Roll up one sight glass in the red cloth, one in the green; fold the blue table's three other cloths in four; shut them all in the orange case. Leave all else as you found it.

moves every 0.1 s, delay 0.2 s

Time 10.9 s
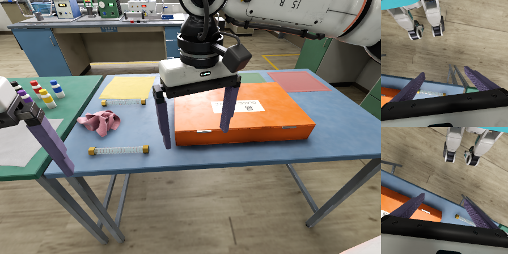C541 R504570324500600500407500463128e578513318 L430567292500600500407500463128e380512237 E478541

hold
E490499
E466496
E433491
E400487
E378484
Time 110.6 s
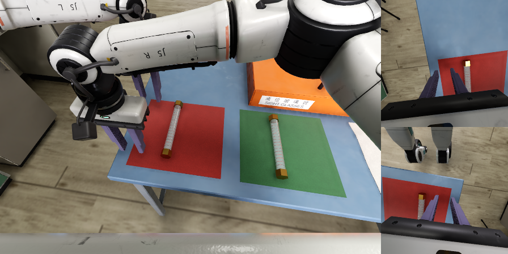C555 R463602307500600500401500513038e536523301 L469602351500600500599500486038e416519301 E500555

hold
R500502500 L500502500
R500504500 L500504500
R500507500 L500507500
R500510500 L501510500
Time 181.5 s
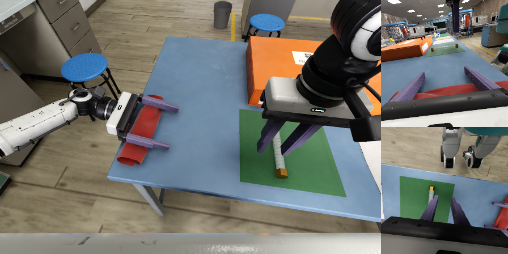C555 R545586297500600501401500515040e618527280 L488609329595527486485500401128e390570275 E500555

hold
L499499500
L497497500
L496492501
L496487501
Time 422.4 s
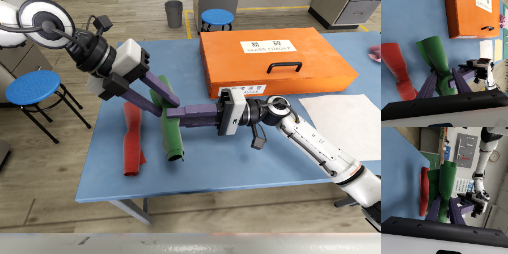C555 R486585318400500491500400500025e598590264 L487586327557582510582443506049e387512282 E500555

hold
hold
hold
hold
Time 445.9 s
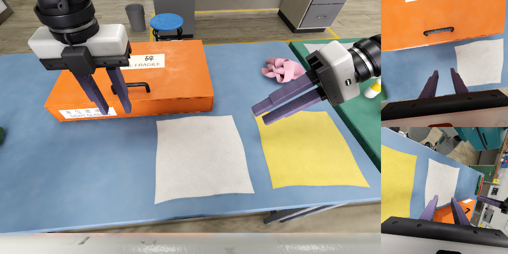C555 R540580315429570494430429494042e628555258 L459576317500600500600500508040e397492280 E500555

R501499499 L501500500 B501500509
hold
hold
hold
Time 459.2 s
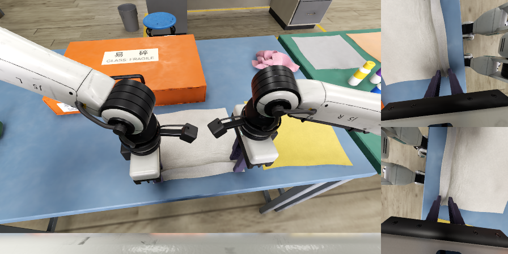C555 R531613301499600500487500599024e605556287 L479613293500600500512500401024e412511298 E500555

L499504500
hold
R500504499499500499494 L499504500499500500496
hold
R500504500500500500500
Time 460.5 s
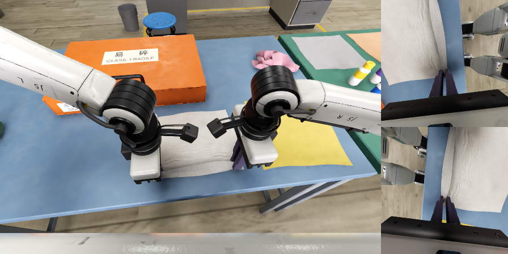C555 R531613301500600500488500599006e605556287 L479613293500600500512500401003e413511298 E500555

hold
hold
R500501499
hold
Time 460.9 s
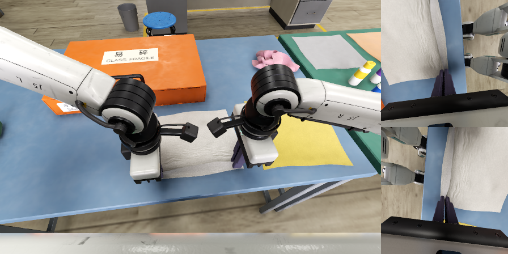C555 R531613301500600500488500599004e605556287 L479613293500600500512500401003e412511298 E500555

R500501500500500500503
hold
R500501500500500500495 L500501499500500500495
hold
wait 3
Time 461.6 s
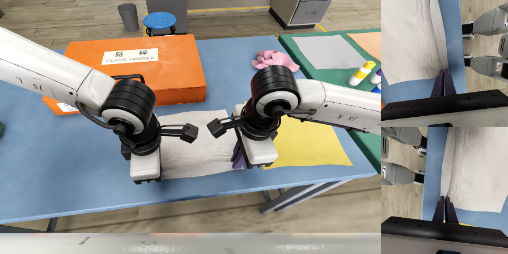C555 R531613301500600500488500599005e605556287 L479613293500600500512500401004e412511298 E500555

hold
hold
hold
hold
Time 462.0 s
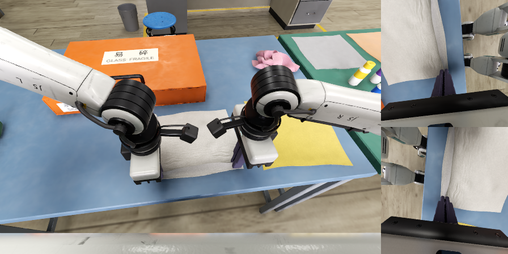C555 R531613301500600500488500599002e605556287 L479613293500600500512500401003e412511298 E500555

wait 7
R500501500
hold
hold
L500500501
R500500501 L500499501
R500498501 L500498501
R500497501 L500496501
R500495501 L500495501
R500494501 L499494502
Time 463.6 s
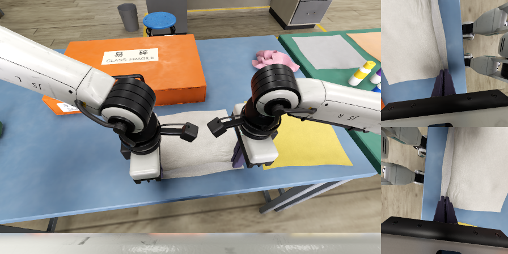C555 R532613301500600500488500599002e605556287 L479613293500600500512500401003e412511298 E500555

R500493503 L499493503499500500500
R499492505 L499491505
R499489507 L499490507
R499487509 L499488509
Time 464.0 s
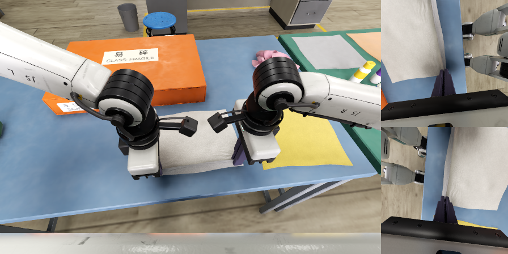C555 R532610302500600500488500599002e605555288 L479610294500600500512500401003e411510297 E500555

R498487512499500500500e496487507 L498487512499500500500
R498487515498500500500e497481508 L498487515
R497488518497500500500e492484509 L498488518497500500500
R497489521496500499500e491489509 L497489521496500500500
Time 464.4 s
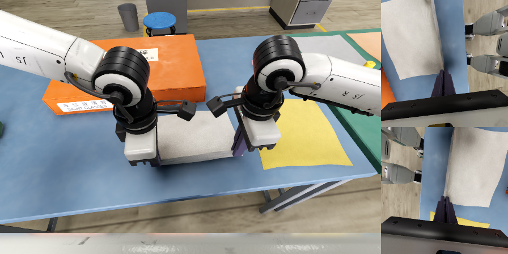C555 R531604306500600499488501599002e603551290 L478604299500600499512499401003e409508295 E500555

R497492522494500499500e488488510 L497492523494500499500
R497495523493500499500e485487511 L497495523493500499500
R497499523493500499500e483490511 L497499523492500499500
R497502522492500499500e482495510 L497503522492500499500
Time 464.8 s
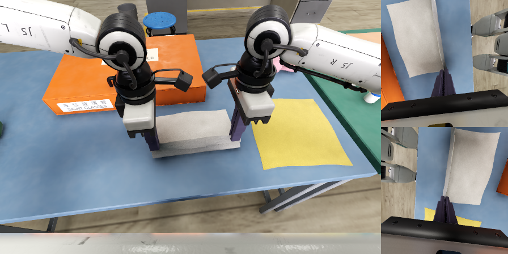C555 R530600315501600491488509599002e599545294 L477600308501600491512491401003e407509295 E500555

R497505521492500499500e480495510 L497505521492500499500
R497507520492500499500e479492510 L498507519492500499500
R498509518493500499500e479495509 L498510517493499499500
R498510516494500499500 L498511515494500499500
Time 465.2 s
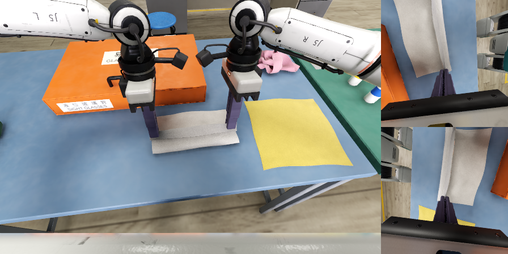C555 R528602325503598479488522597002e591542299 L476601317503598479512478403003e410514297 E500555

R498511513496500499500 L498510513495500500500
R498510511497500499500 L499510511497500500500
R499510510498500500500 L498510510498500500500
R499510509498500500500 L498510509498500500500
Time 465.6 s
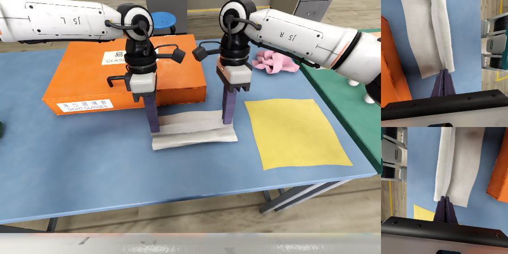C555 R527606332504595470488531594002e580542302 L475606324504595469512469406003e415521301 E500555

R499509507 L499509507498500500500
R500508506499500499500 L499507506
R499506504499500500500 L500505505499500499500
R499503503499500500500 L500504503
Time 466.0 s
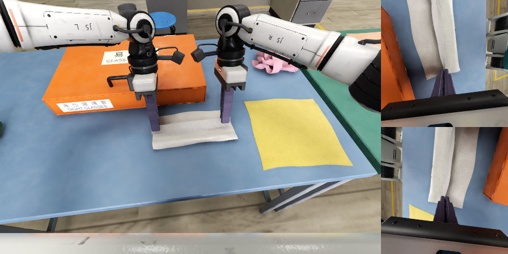C555 R527610335504594468488533594002e577543303 L474610327504594467512467406003e417524302 E500555

hold
hold
R500500500
hold
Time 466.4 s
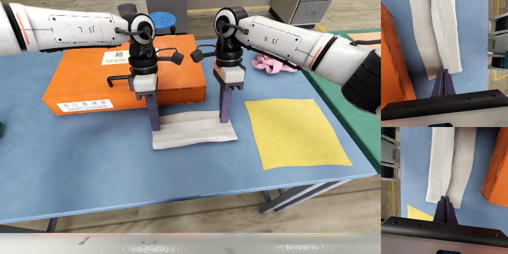C555 R527611336505594467488534593002e575544304 L474611328505594466511466407003e418526303 E500555

R500500500500500500512 L500500501499500500512
hold
L500499500500500500500
hold
R500500500500500500509 L500500500500500500509
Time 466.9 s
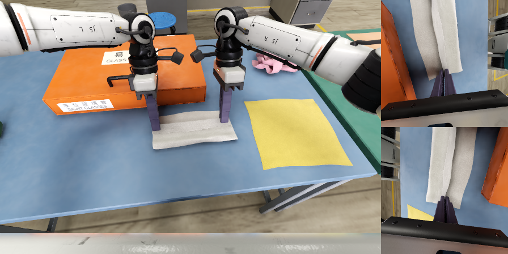C555 R527611336505594467488534593014e575543303 L474611329505594465511465407015e419526303 E500555

R500499501 L500499501
R500497501 L500497501501500500500
R500494501503500501500 L500494501504500501500
R500491501506500501504 L500491501506500501504
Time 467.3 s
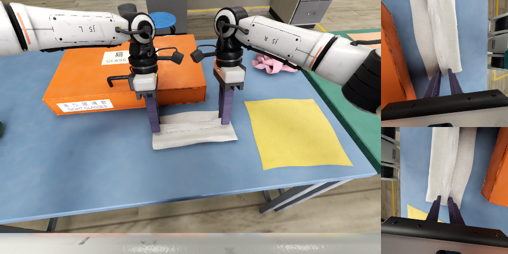C555 R527611336505594467488534593023e575543303 L474611329504594466511465407024e419526303 E500555

R500488501509500501500 L500488501508500501500
R500485501511500501500 L500486502511500501500
R500483502512500502500 L499484502513500502500
R500484501512500502500 L500483501513500502500
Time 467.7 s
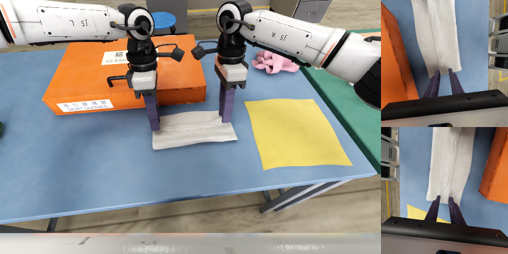C555 R527607337503597474488526596027e579541303 L474607329503596474512473404028e416522301 E500555

R500485501511500502500 L500485501511500501500
R500487501509500502503 L500487501509500501503e495483493
R500491501507500501500 L499491501507500501500
R500495501504500500500 L500494501504500501500
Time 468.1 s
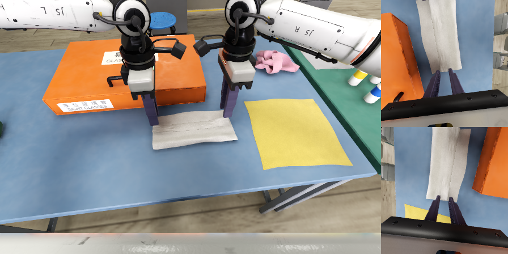C555 R526600337501600493487508599027e588538300 L474600330501600492512492401028e411513298 E500555

R500497501
R500499500500500500500 L500499500500500500500
hold
hold
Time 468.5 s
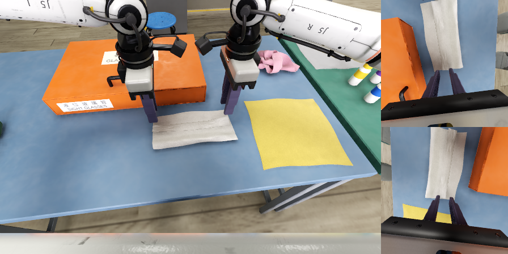C555 R527597338500600500488500599030e591536299 L474597330500600499512500401031e410509296 E500555

hold
hold
R499503498500500501488 L501503499500500499488
R498505496500500501478 L503505497500500499478
R497509493500500502500 L505509494501500498500
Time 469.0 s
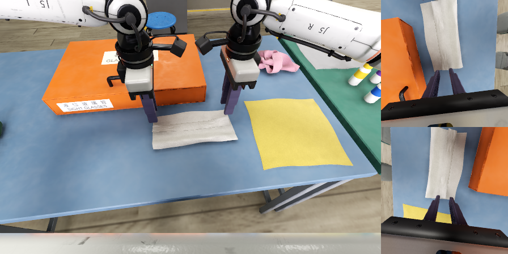C555 R526598337499600500488500599030e591536299 L474597330501600499512499401031e410509296 E500555

R496512490499500504480 L507512492501500496473
R496516487499500505500 L508516490501500495500
R495517485499500506500 L509518489501500494500
R495517486500500505500 L508517489501500495500
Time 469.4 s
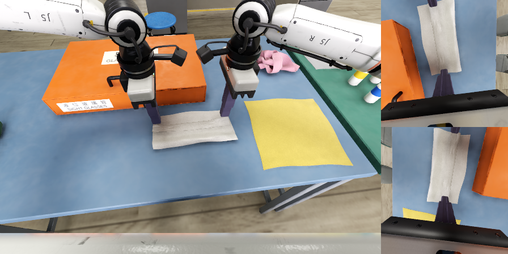C555 R525602334495600499488500599000e593539298 L476602327505600501512500401000e409511296 E500555

R496515490500500504500 L506515491500500496500
R498513493 L504513494
R499511495499500501500 L502511497500500499500
R499508497 L501508498
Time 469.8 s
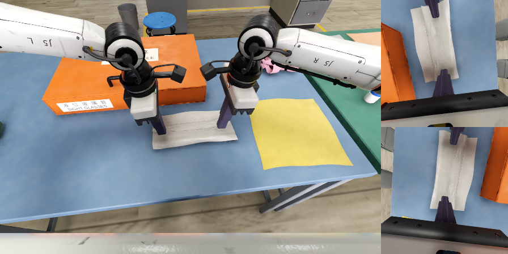C555 R523609329489599499487500599000e597544295 L480609323511599501512500401000e407515296 E500555

R500506499 L501506498
R500504500 L500504499
R501503500 L500502500
hold
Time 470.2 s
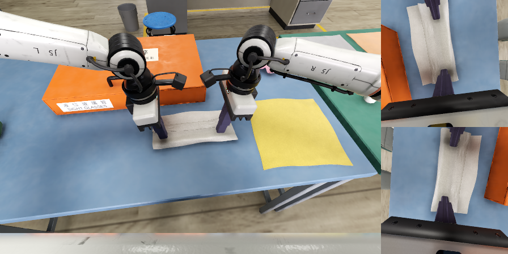C555 R523612327488599498487500599000e598546295 L480612322512599501512500401000e407517297 E500555

hold
L500500500
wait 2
R499500502 L500500502
R499500504 L499500504
R499499506 L499500507
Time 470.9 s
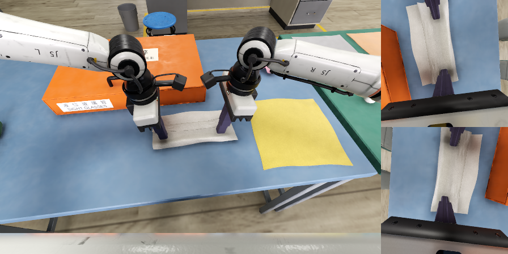C555 R523613328488599498488500599000e598546295 L480612322512599501512500401000e407517297 E500555

R499499509 L499500509
R499500511 L499500510500499499500
R498500511501500501500 L498500511
R498499511 L498500511e502499501
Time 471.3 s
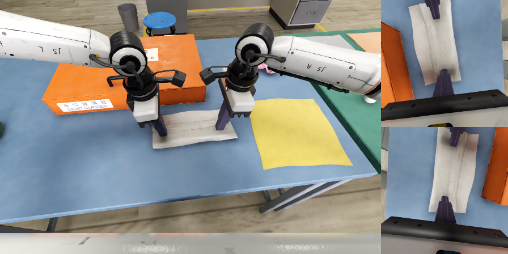C555 R523612331488599498487501599000e597546295 L480612325512599501512500401000e407518297 E500555

R499499512 L499500512
R499500513 L499500513501500500500
R498500513 L498500512
R498500513 L498500513
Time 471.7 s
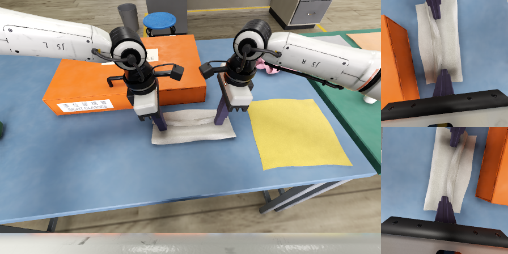C555 R522612336487599499488500599000e594546296 L479613331513599501513500401000e408519298 E500555

R498500513 L499500513
R499500514 L499500514
R498499513 L498499514
R498497512 L498497512
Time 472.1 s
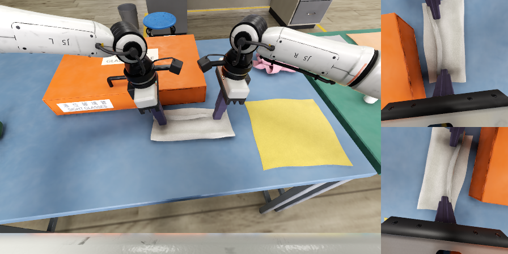C555 R521613341487599499487500599000e591546298 L478613336513599502513500401000e409520298 E500555

R499494511 L498494510
R499489509 L499489508
R499485506 L499485507
R500483501 L500483502
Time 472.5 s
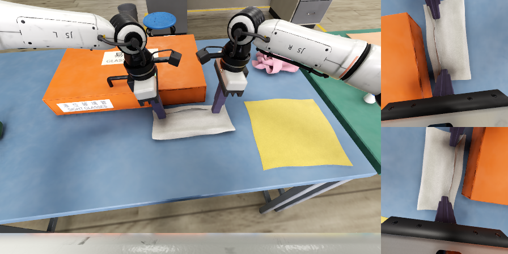C555 R521610347487599499487500599000e587544300 L477610342513599502513500401000e410520299 E500555

R501481497 L500482497
R502481491 L501481491
R502482487 L502482486
R501486488 L502486488
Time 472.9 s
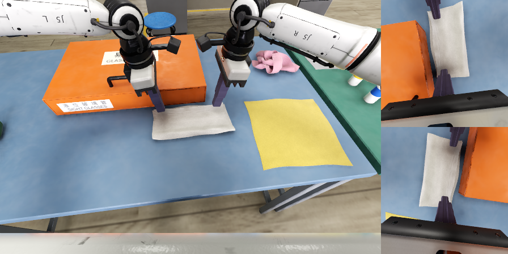C555 R521602346487599499487499599000e588540300 L478602340513599502513500401000e409516298 E500555

R501491492 L501491492
R501496496 L500496496
hold
L500500500
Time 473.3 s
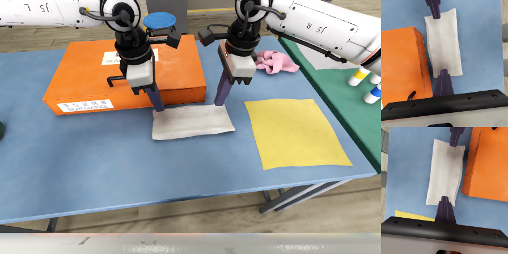C555 R521598342487599499488499599000e590539299 L478598337513599502513501401000e408514296 E500555

hold
R500500500500500500511 L500500500500500500510
R501500500 L500500500500499500507
R503500499500501499522 L499501500499496501510
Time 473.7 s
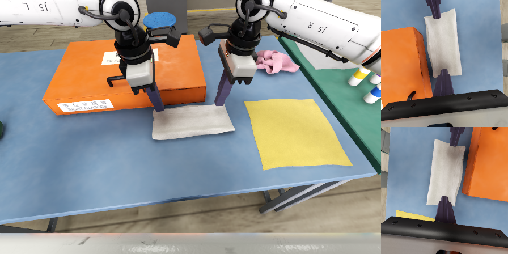C555 R521597342487599499488500599000e591539299 L478598337513599502513500401000e408514296 E500555

R506499498 L499501499499492501500
R508499498500500499511 L499501499499489501504e503493499
R511498497500500498500 L499501499499487501500
R513498496500501498511 L499501499499485502505
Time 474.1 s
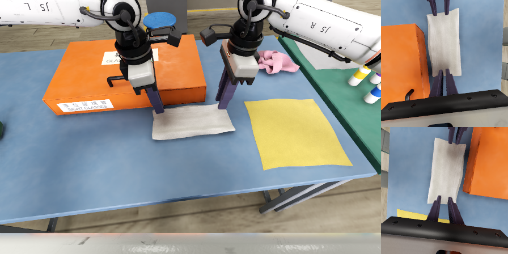C555 R524597341489599499488500599033e592538299 L478598336511599502524499403014e409512296 E500555

R513498496500501498500 L498501498499483502500
R513498496500500498511 L498501499499483502505
R513498496500500498500 L498501499499483502500
R513498496500501498512 L498502499499483502504
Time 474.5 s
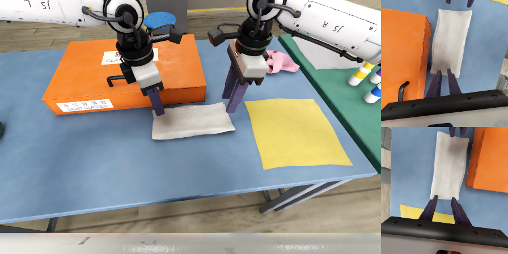C555 R529596340491600499489500599053e595538297 L477598336508600503544499410024e410510296 E500555

R514498496500501498500 L498502499499483501500
R514498496500500498510 L499501499498484501505
R513498496500500498500 L499501498498484502500
R513498496500501497512 L498501498499483502505
